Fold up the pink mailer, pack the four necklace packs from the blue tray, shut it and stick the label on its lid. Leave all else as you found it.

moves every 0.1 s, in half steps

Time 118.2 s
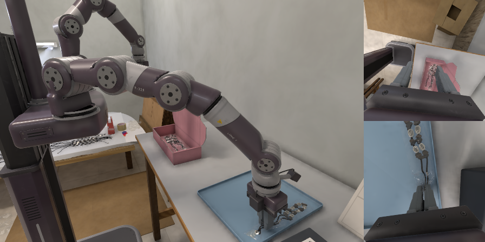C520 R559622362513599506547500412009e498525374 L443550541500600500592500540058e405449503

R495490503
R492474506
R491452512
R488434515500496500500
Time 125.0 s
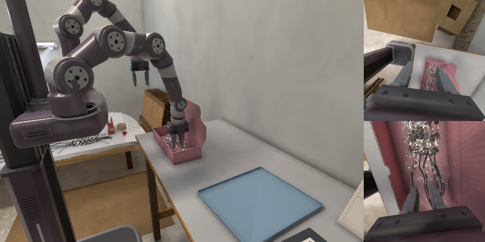C520 R493616480494599513591500540030e473498448 L443550542500600500592500540058e405449503

hold
hold
hold
hold
R497446479500500500504
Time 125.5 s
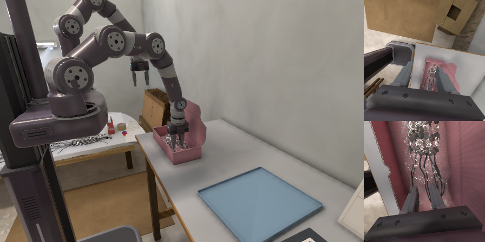C520 R493616480494599513591500540030e473498448 L443550542500600500592500540058e405449503

R496398460500498500500
R497402458501482498500
R499436465499464498500 L503500497
R503460472497452495500 L537520508496500499500
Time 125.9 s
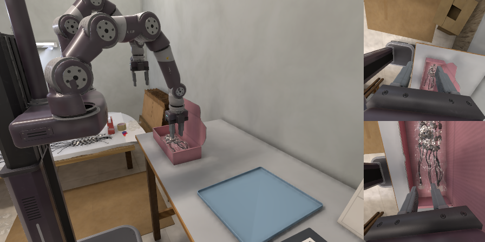C520 R493599472494599513586498552034e471482441 L443550541500600500592500540058e405449503

R506470477497444495500 L574542518492500498500
R506476479495442495500 L591554522491500495500
R506476479495442495500 L594556521491500494476
R504476476497444495500 L592554521491498494500
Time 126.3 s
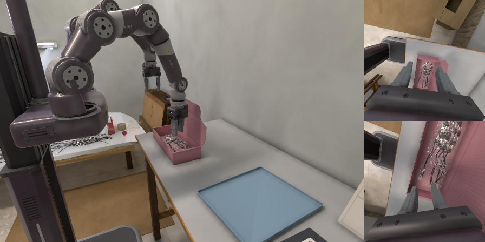C520 R495593468494600508557497582034e470477439 L461561546502600493592501540050e419459514

R503474474499444496500 L590552520491498494500
R503476474497442495500 L592552521491500494500
R504476476497442495500 L588550520493500494500
R506476479497444495500 L555532511497500495500
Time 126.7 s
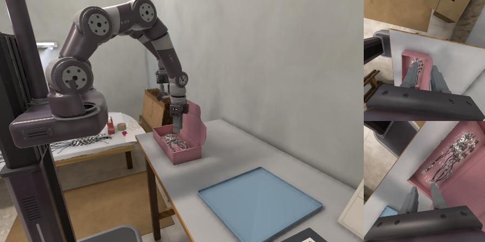C520 R496588463496600504518497598034e468473435 L480572551504599486592502540034e433475523

R506474479497444495500 L520510503
R504474476498442493500
R504476476498444493500 L497496497
R510478480499444496500
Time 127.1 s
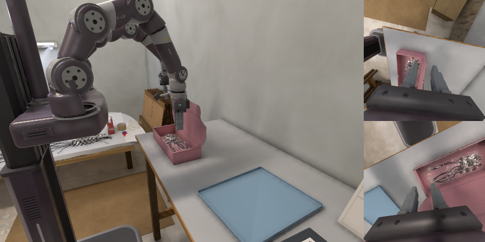C520 R497583458499600501476499597034e466469433 L482573551506599486592500540034e435477523

R519480484501444496500
R526484486503444497500
R530488489505444497500
R532488490505442497500
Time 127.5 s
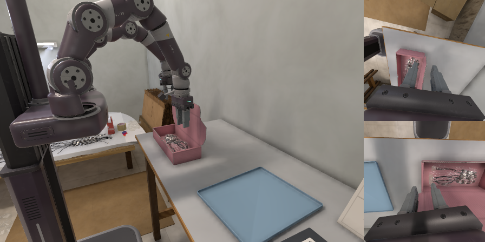C520 R502580456501600503438498579034e467467429 L483573551506599486592500540034e435477523

R534488490505444497500
R533488492505442497500
R533488492507442498500
R534488490507442498500
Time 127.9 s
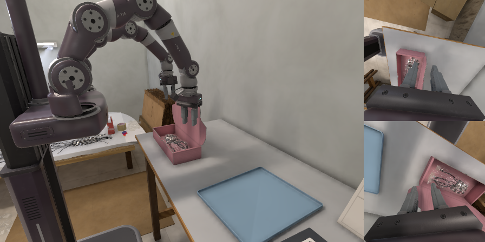C520 R510577454500600507411496546034e471468426 L482573551506599486592500540034e435477523

R534490490507444498500
R534490490505444495500
R533488492505442495500
R531488492505442497500
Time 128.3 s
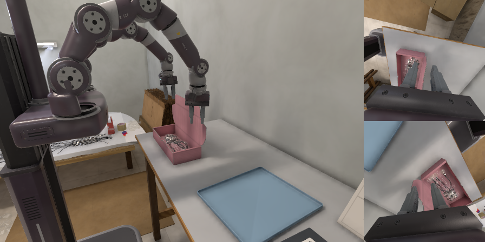C520 R517575453498599511400497505034e474470423 L483573551506599486592500540034e435477523

R531488492507444498500
R532488490507444498500
R532490490505446497500
R518494494503466497500
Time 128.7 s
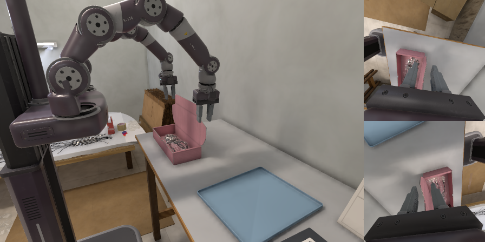C520 R524573451494599513406499465034e479473421 L483573551506599486592500540034e435477523

R505496497
hold
hold
hold
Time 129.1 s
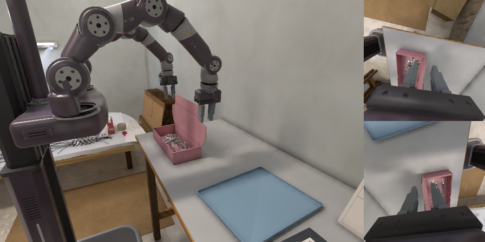C520 R525573451494599514409500460034e479473421 L482573551506599486592500540034e434477523

hold
R496524514511500505500 L507524488489500495500
R495548528520500510500 L514548477480500490500
R495552526515500506500 L514552479485500494500
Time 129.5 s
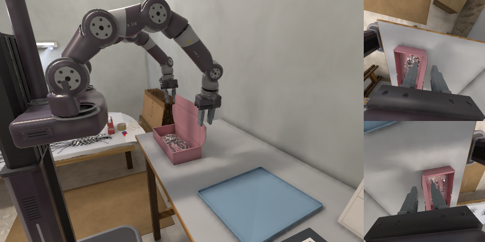C520 R524580454490597522409499460034e482477421 L484580548509597478592501540034e436482525

R494540515506500502476 L508538486495500497476
R493520504 L501518490
hold
hold
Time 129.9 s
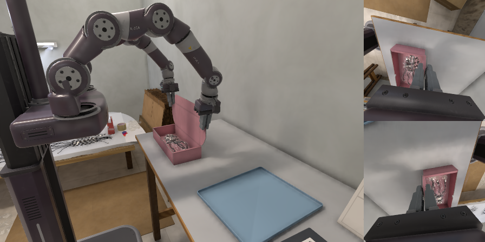C520 R524583456490597523409500459010e483480423 L485584547510597477592500540010e437485526

R498498499500504500500 L499498498499494502500
R494500498498528506500 L495500497497472505500
R490498497497552512500 L491498494494448509500
R487496494496564514500 L488496491493436512500
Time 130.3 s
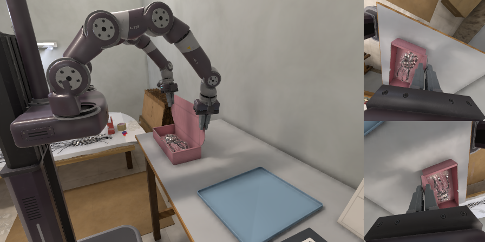C520 R523583456490597524401494484010e483480422 L484584546512596476578506562010e436484526

R483496493498566516500 L486496490493434512500
R480496497498566516500 L485496486491436512497
R477496500498564516500 L486496482490436514509
R477496502498564516500 L487496480488434513500
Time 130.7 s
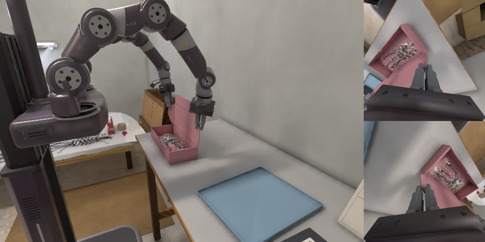C520 R518583455492596527407483532011e481477422 L482583544514596476539517590011e435481525

R478496504497566518500 L487498478488434513500
R477496508497566520500 L488498476488434515500
R479498509497564518500 L492498475488436515500
R480498513497566520500 L497498474488436515500
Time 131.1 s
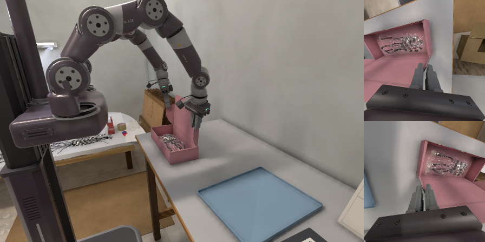C520 R514583457493596528435474572012e479474422 L480583539516596475491527596012e434478523

R481498516499564520500 L500498475488436515500
R485498517497564520500 L504498476487436517500
R487498517496564522500 L506498477487436517500
R488498520496564524500 L508498477487436517500
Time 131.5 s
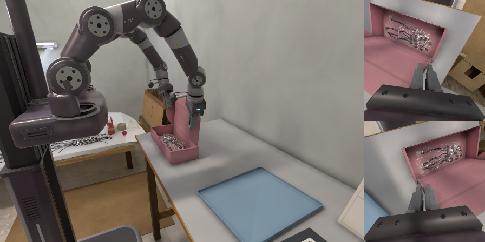C520 R511582462492595530479469593012e478473424 L481583534516595474446531578012e434476521

R490494520496564522518 L510494480487436517518
R491472512495556519500 L506474487490444516500
R492450500494548515525 L497452495494450515528
R497456481490552514500 L483456508497448518500
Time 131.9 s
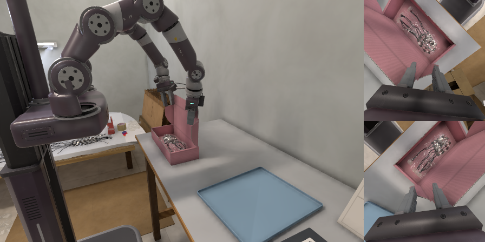C520 R510576463492595529521474594042e475470425 L481577532516595475416526547042e434472519

R504476464488558515506 L475474524499442520506
R511488458488562515500 L476488535499438520500
R520492464488562515500 L488492538497438520500
R539496477489562518500 L511496542495438519500
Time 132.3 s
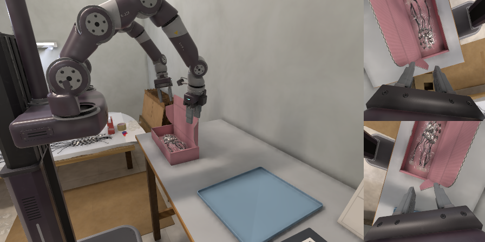C520 R513574455492597523563487576048e475467422 L478574539512597478401513505048e432470520

R560500493491562518500 L536500549493438519500
R570504500493564519500 L548504552491436518500
R566504501494560515500 L547504548494440515500
R542502499495538509500 L528500528497462510500
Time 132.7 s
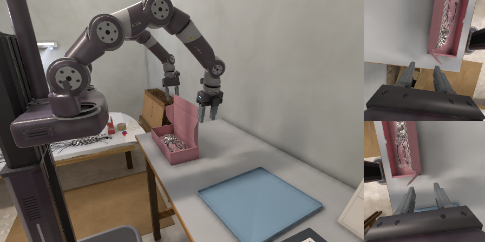C520 R528575455490597522591500542048e483474422 L488575550509597478408500462048e437479526

hold
hold
L497498497501500498500
hold
